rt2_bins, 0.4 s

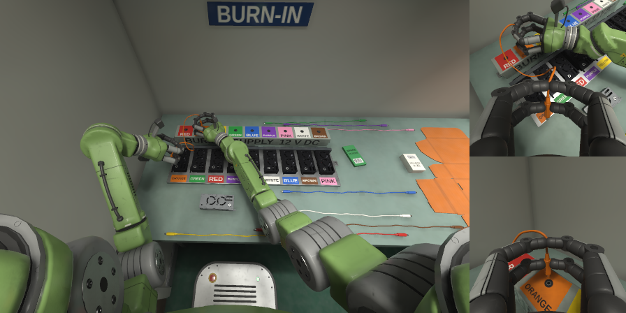R 718 175 120, 74 67 -2, 67 -74 0, 0, tips 18 -6 129, 18 4 130, -18 9 129, -18 -11 129. L 506 218 175, 50 -41 -76, -64 -77 0, 0, tips 19 7 130, 18 -5 130, -18 -10 129, -18 10 129. Base. Camera 105 3 715, 57 1 -82, 2 -100 0

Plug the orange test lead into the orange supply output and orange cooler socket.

0 129 128 125 128 128 128 255 128 128 128 128 128 128 128 128 128 128 128 128 128 128 128 128 128 128 255 128 128 128 128 128 128 128 128 128 128 128 128 128 128 128
